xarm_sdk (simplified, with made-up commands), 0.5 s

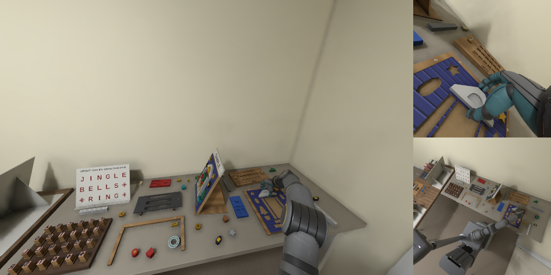R 580 -304 27, 2 0 -100, 100 1 2, 51, tips 13 7 105, 20 71 105, 6 71 106. Base. Camera 31 142 635, 91 -15 -39, -17 -99 0
arm.set_servo_cartesian([579.9, -304.4, 26.5, 179.1, -0.1, 90.4])
arm.set_gripper_position(542)
arm.move_thumb(12.7, 7.3, 104.7)
arm.move_index(19.8, 71.3, 105.4)
arm.move_middle(5.5, 71.4, 105.6)
base.move(0.0, 0.0, 0.0)

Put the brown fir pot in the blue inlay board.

arm.set_servo_cartesian([566.6, -282.4, 79.1, 179.1, 0.0, 86.8])
arm.set_gripper_position(363)
arm.move_thumb(12.7, 16.4, 104.7)
arm.move_index(19.8, 62.2, 105.4)
arm.move_middle(5.1, 64.5, 105.7)
base.move(-0.2, 0.0, 0.0)
